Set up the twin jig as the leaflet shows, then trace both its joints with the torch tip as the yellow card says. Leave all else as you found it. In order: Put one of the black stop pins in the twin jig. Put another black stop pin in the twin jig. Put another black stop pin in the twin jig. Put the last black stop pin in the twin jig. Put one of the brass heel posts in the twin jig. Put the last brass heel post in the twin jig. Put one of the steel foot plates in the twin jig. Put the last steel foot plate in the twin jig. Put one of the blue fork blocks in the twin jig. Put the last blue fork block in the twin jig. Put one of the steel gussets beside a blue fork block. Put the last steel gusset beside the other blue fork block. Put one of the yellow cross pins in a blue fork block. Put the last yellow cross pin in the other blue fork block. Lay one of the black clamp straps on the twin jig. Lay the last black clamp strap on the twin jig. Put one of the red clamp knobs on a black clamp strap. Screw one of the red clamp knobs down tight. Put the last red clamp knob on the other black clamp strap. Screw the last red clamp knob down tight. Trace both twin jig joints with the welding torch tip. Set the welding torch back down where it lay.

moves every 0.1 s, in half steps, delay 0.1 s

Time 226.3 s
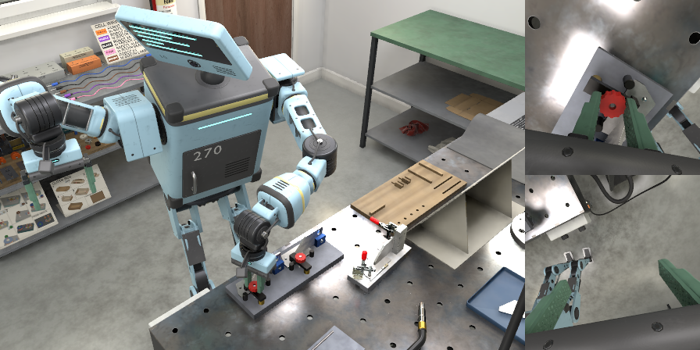C536 R387676474500600500412500453110e342642533 L491765485500600499421500561029e536699547

L502502499499608498500
L502502499499608498500
L502502499499608498500
L502502499499608498500e500494500
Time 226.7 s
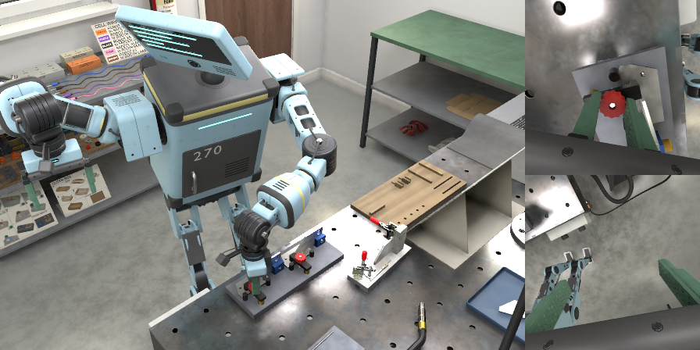C536 R387676474500600500412500453110e342642533 L491765485500600500490500600029e536699547

L502502499499608498500
L502502499499608498500
L502502499498608501500
L502502499498608501500e502496499
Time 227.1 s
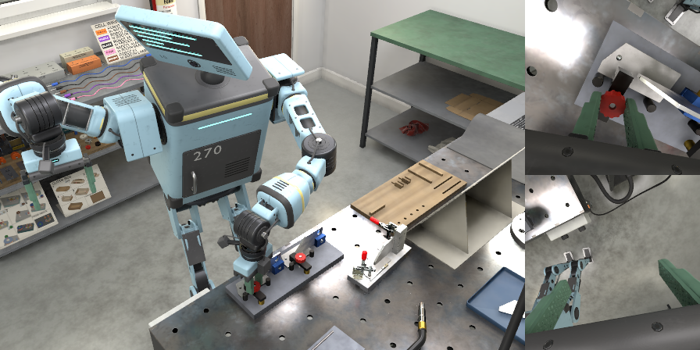C536 R387676474500600500412500453110e342642533 L491765485500600500566500575029e536698546

L502502499499608498500
L500502500500608500500
L500502500498602501500
L500502500498564501500
